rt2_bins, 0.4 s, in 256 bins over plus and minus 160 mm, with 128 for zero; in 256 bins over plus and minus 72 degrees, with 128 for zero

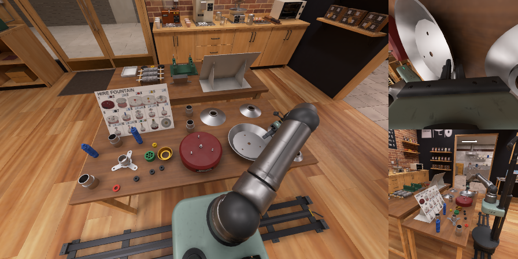R 428 -402 20, -11 63 -77, 13 -76 -64, 10. Base. Camera 8 138 709, 63 -10 -77, -16 -99 0

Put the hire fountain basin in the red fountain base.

0 128 128 128 128 128 128 255 128 128 128
